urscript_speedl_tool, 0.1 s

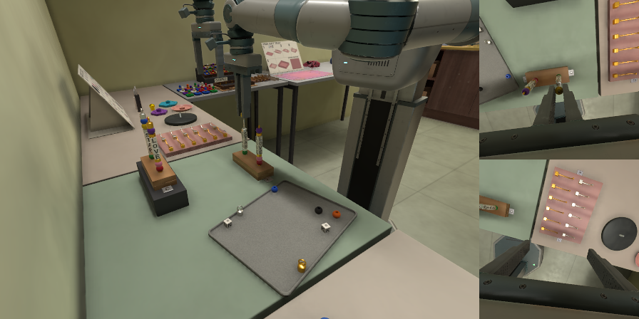R -117 146 967, 0 100 0, -62 0 78, 128. L 3 228 720, 0 100 0, -50 0 86, 17. Base. Camera 400, -2 47 88, 100 4 0

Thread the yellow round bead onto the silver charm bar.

speedl(in_tool([0.000, 0.000, 0.000, 0.00, 0.00, 0.00]), a=5) # right
rq_move(0) # right
speedl(in_tool([-0.001, 0.003, 0.065, 0.00, 0.00, 0.00]), a=5) # left
rq_move(228) # left
set_base([0.000, 0.000, 0.00])
